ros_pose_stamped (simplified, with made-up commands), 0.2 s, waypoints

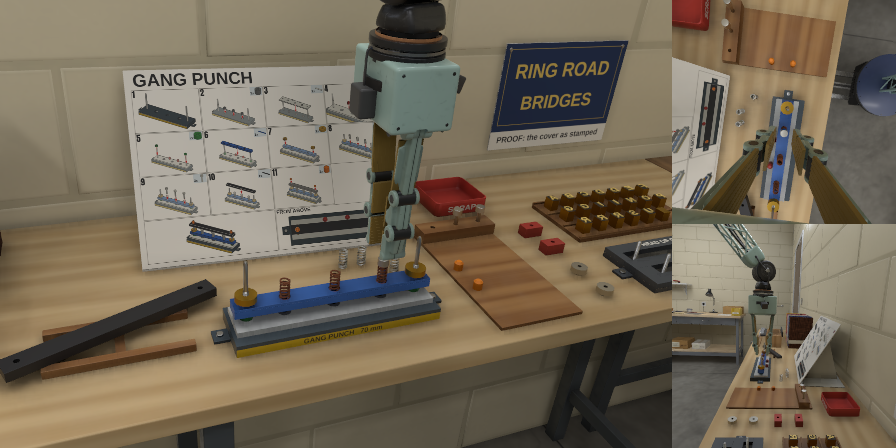R 795 303 124, 0 0 -100, -100 0 0, 32. Camera 142 645 533, 81 -33 -48, -35 -94 6
pose: {position: {x: 0.7952, y: 0.3034, z: 0.1237}, orientation: {x: 0.708, y: -0.706, z: 0.001, w: 0.001}}
gripper: {position: 0.0324}

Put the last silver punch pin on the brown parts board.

pose: {position: {x: 0.7951, y: 0.3034, z: 0.1131}, orientation: {x: 0.708, y: -0.706, z: 0.001, w: 0.001}}
